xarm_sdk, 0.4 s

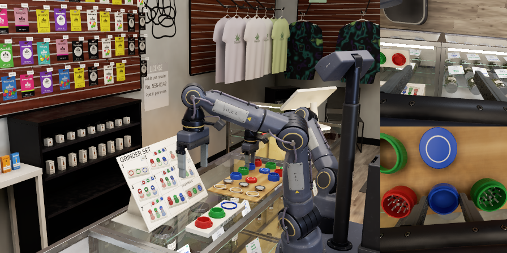R 554 -447 34, 0 0 -100, 0 100 0, 55. L 309 471 324, 0 0 -100, 0 100 0, 110. Base. Camera -368 1510 748, 54 -81 -23, -83 -55 0
right.set_servo_cartesian([553.8, -447.0, 34.2, -179.9, -0.1, -179.7])
right.set_gripper_position(424)
left.set_servo_cartesian([308.8, 470.7, 323.6, 179.9, -0.1, -180.0])
left.set_gripper_position(850)
base.move(0.0, 0.0, 0.0)

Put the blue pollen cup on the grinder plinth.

right.set_servo_cartesian([543.5, -410.9, 77.4, -179.9, 0.0, -179.7])
right.set_gripper_position(349)
left.set_servo_cartesian([308.8, 470.8, 323.6, 180.0, -0.1, -180.0])
